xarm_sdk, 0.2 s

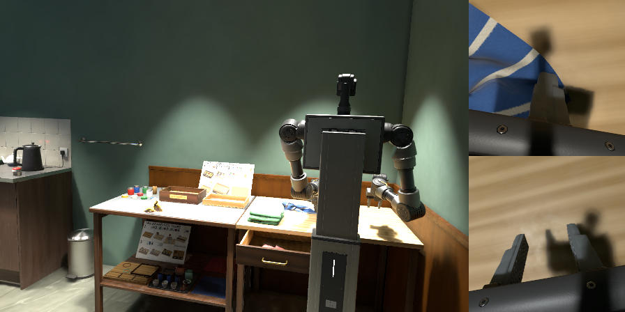R 458 -225 921, 47 2 -88, 4 -100 0, 48. L 595 117 817, 39 -3 -92, -26 -96 -8, 0. Base. Camera -1644 42 1423, 95 29 -12, 29 -96 3
right.set_servo_cartesian([457.7, -224.8, 921.4, 180.0, -28.1, 2.5])
right.set_gripper_position(372)
left.set_servo_cartesian([594.8, 117.3, 816.7, -175.1, -22.3, -17.0])
left.set_gripper_position(0)
base.move(0.0, 0.0, 0.0)

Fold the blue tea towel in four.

right.set_servo_cartesian([458.0, -224.5, 921.3, 180.0, -28.1, 2.5])
left.set_servo_cartesian([589.2, 109.2, 814.6, -175.1, -22.3, -18.0])
left.set_gripper_position(28)
base.move(0.1, 0.0, 0.0)
